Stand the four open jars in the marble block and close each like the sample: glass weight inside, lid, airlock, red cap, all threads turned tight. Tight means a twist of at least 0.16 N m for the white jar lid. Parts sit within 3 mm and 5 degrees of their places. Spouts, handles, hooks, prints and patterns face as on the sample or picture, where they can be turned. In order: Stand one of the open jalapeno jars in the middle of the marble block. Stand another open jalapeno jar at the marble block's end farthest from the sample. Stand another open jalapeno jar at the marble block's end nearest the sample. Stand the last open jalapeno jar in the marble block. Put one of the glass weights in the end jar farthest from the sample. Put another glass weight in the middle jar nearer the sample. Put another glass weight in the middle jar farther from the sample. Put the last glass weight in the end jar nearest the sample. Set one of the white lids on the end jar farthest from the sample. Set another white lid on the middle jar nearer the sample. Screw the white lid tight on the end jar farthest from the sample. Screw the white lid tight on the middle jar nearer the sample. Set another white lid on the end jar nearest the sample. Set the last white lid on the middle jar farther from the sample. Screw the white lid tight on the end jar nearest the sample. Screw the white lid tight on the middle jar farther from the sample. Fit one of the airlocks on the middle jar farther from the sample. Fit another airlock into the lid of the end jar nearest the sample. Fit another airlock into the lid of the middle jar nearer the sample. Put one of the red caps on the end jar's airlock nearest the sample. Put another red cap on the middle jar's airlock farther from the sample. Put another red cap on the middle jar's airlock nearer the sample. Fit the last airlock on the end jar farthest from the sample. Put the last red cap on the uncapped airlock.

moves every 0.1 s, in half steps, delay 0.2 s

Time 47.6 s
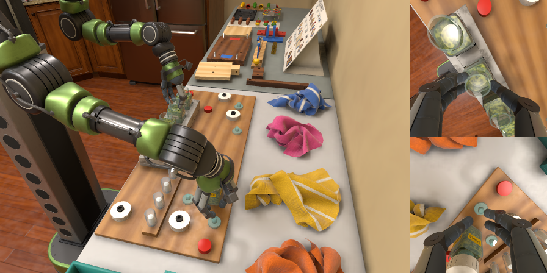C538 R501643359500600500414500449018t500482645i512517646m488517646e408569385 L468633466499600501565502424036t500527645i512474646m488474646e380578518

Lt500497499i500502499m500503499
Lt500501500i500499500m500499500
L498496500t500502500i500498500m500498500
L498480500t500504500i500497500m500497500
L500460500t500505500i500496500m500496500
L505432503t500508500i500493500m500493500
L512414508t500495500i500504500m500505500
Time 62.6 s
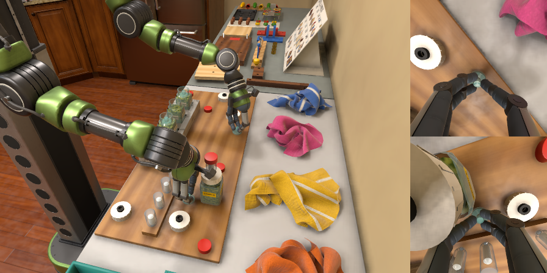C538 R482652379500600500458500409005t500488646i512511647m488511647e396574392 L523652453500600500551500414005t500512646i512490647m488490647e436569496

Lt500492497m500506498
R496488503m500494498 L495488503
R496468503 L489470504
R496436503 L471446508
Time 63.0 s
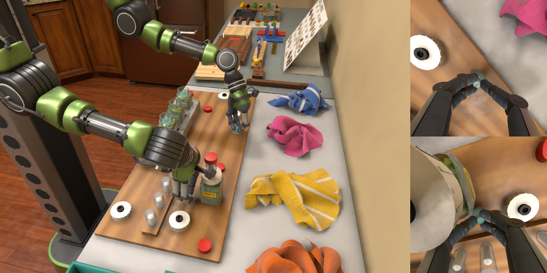C538 R482652378500600500458500409003t500490645i512510646m488510646e396574392 L523653453500600500551500414002t500510645i512491646m488491646e436569496

R497402505 L445426513500500502500
R489380516 L416418521
R478374535498500500500 L393418525502500502500
R461390563 L381422528502500502500
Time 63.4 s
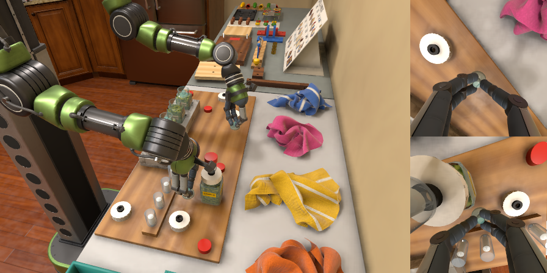C538 R482644379500600500458500409002t500490645i512510646m488510646e394575393 L520646454500600500551500414002t500510645i512491646m488490646e430572498

R448416590496500503500 L375426529505500503500
R436444610 L373430529
R430468622496500503500 L373432529
R427482627 L375436529503500504500
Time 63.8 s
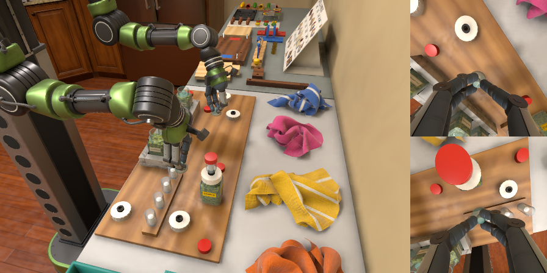C538 R478626387500600499458499409002t500490645i512510646m488510646e387577397 L502633458500600501551501414002t500510645i512491646m488490646e412578503

R426490629498500502500 L377440528
R430494620498500502500 L389458526503500504500
R439500606498500502500 L406482521
R453506581498500500500 L432506516502500502500
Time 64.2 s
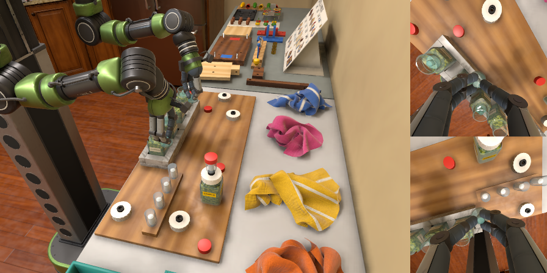C538 R466622407499600496458496409002t500490645i512510646m488510646e375579402 L482622463499600502551503414002t500510645i512491646m488490646e395580510

R466512556 L459520510
R480512533 L480524504
R491508516 L492516502
hold
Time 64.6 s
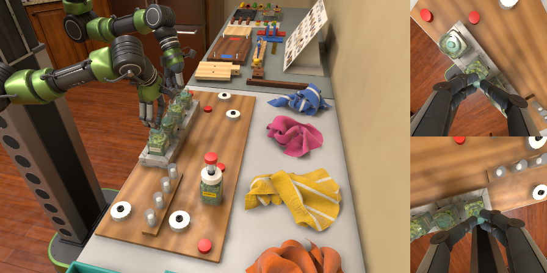C538 R458622422498600495458495409002t500490645i512510646m488510646e366580403 L469621466498600504551504414002t500510645i512491646m488490646e384579515

hold
R496500501
hold
hold
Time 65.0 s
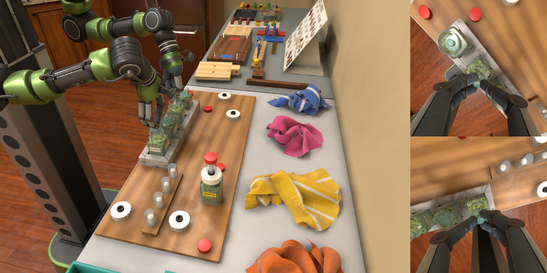C538 R457624424498600495458495409002t500490645i512510646m488510646e365580403 L469623466498600504551504414002t500510645i512491646m488490646e383579516

hold
hold
R500500500 L498502498
R500504502 L496504499
R501508504500500502500 L496508499
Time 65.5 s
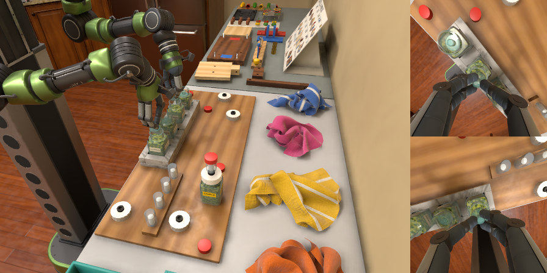C538 R457624424498600495458495409002t500490645i512510646m488510646e365580403 L469623466498600504551504414002t500510645i512491646m488490646e383579516

R500512502 L496512501
R498512502 L496514501
R498514500 L498514500
R498512500 L498514500
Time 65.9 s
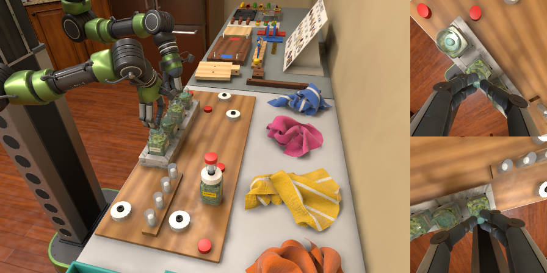C538 R457626424498600495459495409002t500490645i512510646m488510646e366580403 L468625466497600504551505414002t500510645i512491646m488490646e383579516

R498514500 L498514500
R498514500 L496514501
L498510500
R498506500
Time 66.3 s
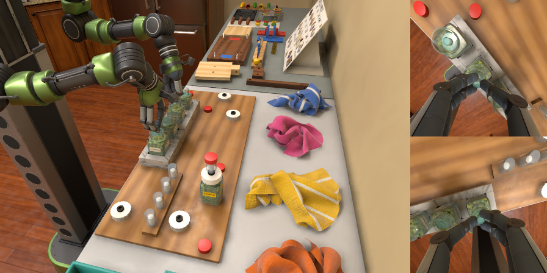C538 R457628424497600495459495409002t500490645i512510646m488510646e366580403 L468628466497600504551505414002t500510645i512491646m488490646e383579516

hold
L498500500
hold
hold
L498498500502502500500
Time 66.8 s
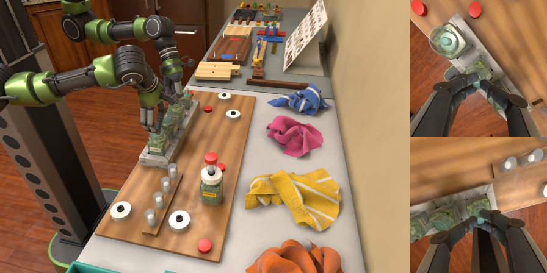C538 R457629424497600495458495409002t500490645i512510646m488510646e366580403 L468629466498600504551504414002t500510645i512491646m488490646e383579516

Rt500504498i500497498m500497498 Lt500497498i500503498m500503498
R498498500500502498500t500498500i500502500m500502500 Lt500502500i500497500m500498500
R498494498t500494500i500505500m500505500 L498496500t500505501i500494500m500495500
R495480495500500500500t500494501m500505500 L502482500500498500500t500506501m500495500
R494464489t500493501i500505500m500505500 L509464502500496500500t500506501i500494501m500494501
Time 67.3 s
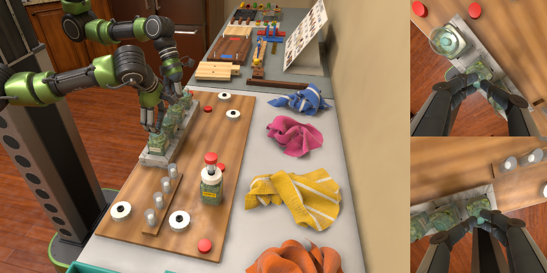C538 R457629424498600495458495409005t500489645i512512647m488511646e365580403 L468629466498600505550505414005t500512645i512489646m488489646e383579516

R488458468500500500500t500487500i500511500m500511500 L528458507498494500500t500513500i500488500m500488500
R479462443t500482500i500518500m500518500 L549462513498490500500t500518500i500482500m500482500
R466488413502504500500t500480500i500521500m500521500 L577486519498484498500t500520500i500479500m500479500
R458514390504504499500t500486500 L598512523498480498500i500485500
